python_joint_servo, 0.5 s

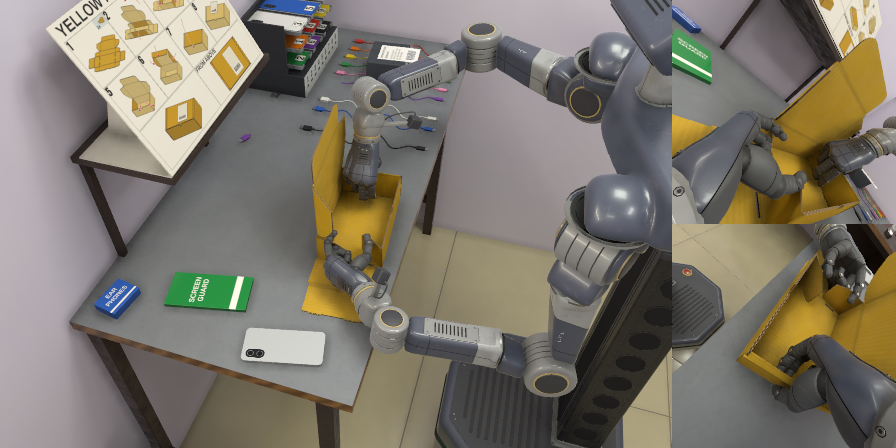R joints 30 84 -92 73 99 -74 -52, 517 -110 27, 2 -31 -95, -4 95 -31, 12, tips 15 34 124, 23 61 125, 6 60 124, -10 42 63, -21 40 56. L joints 60 9 -51 90 90 -57 5, 509 91 62, 9 -99 -8, -100 -9 -2, 35, tips 24 -14 124, 19 -83 127, 6 -44 64, -10 -43 56, -22 -42 51. Torso joints 541. Base. Camera 273 907 1005, 21 -65 -73, -96 -29 -2
right.servo_j([0.516, 1.461, -1.612, 1.274, 1.730, -1.285, -0.901])
right.gripper.move(0.012)
right.move_thumb(0.015, 0.034, 0.124)
right.move_index(0.023, 0.061, 0.125)
right.move_middle(0.006, 0.060, 0.124)
right.move_ring(-0.010, 0.042, 0.063)
right.move_little(-0.021, 0.040, 0.056)
left.servo_j([1.043, 0.152, -0.891, 1.573, 1.565, -0.991, 0.081])
left.gripper.move(0.035)
left.move_thumb(0.024, -0.014, 0.124)
left.move_index(0.019, -0.083, 0.127)
left.move_middle(0.006, -0.044, 0.064)
left.move_ring(-0.010, -0.043, 0.056)
left.move_little(-0.022, -0.042, 0.051)
torso.move(0.541)
base.move(0.000, 0.000, 0.000)

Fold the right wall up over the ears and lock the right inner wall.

right.servo_j([0.659, 1.366, -1.491, 1.273, 1.886, -1.271, -1.089])
right.gripper.move(0.015)
right.move_thumb(0.015, 0.032, 0.124)
right.move_index(0.024, 0.062, 0.125)
right.move_middle(0.006, 0.062, 0.126)
right.move_ring(-0.010, 0.041, 0.065)
right.move_little(-0.021, 0.039, 0.057)
left.servo_j([1.041, 0.151, -0.893, 1.559, 1.557, -0.990, 0.081])
left.gripper.move(0.036)
left.move_thumb(0.016, -0.013, 0.124)
left.move_index(0.015, -0.082, 0.126)
left.move_middle(0.006, -0.045, 0.064)
left.move_little(-0.021, -0.042, 0.051)
torso.move(0.540)
